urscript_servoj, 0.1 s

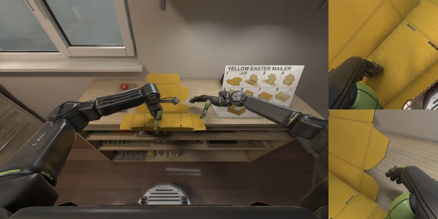R joints 69 56 -86 84 122 -34 -1, 541 -192 905, -18 61 -77, 96 29 1, 96, tips 16 -20 119, 21 114 119, 4 115 121, -12 115 117, -28 112 97. L joints 71 23 -80 97 62 -89 62, 447 35 893, -43 7 -90, -89 14 43, 96, tips 15 11 123, 21 -104 125, 4 -105 125, -12 -105 122, -27 -101 104. Torso joints 435. Base. Head 0 49. Camera 102 -2 1401, 66 0 -75, 0 -100 0
servoj([1.2076, 0.9793, -1.5088, 1.4717, 2.1215, -0.5861, -0.0207]) # right
rq_move(0) # right
set_thumb([0.016, -0.020, 0.119]) # right
set_index([0.021, 0.114, 0.119]) # right
set_middle([0.004, 0.115, 0.121]) # right
set_ring([-0.012, 0.115, 0.117]) # right
set_little([-0.028, 0.112, 0.097]) # right
servoj([1.2364, 0.3982, -1.3876, 1.6856, 1.0901, -1.5576, 1.0872]) # left
rq_move(0) # left
set_thumb([0.015, 0.011, 0.123]) # left
set_index([0.021, -0.104, 0.125]) # left
set_middle([0.004, -0.105, 0.125]) # left
set_ring([-0.012, -0.105, 0.122]) # left
set_little([-0.027, -0.101, 0.104]) # left
set_torso([0.435])
set_base([0.000, 0.000, 0.0000])
set_head([-0.0011, 0.8483])

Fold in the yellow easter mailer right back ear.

servoj([1.2065, 0.9767, -1.5075, 1.4663, 2.1239, -0.5884, -0.0238]) # right
set_thumb([0.015, -0.020, 0.119]) # right
set_ring([-0.012, 0.114, 0.117]) # right
servoj([1.2161, 0.3992, -1.3979, 1.6741, 1.0673, -1.5348, 1.0820]) # left
set_index([0.021, -0.105, 0.125]) # left
set_little([-0.028, -0.104, 0.102]) # left
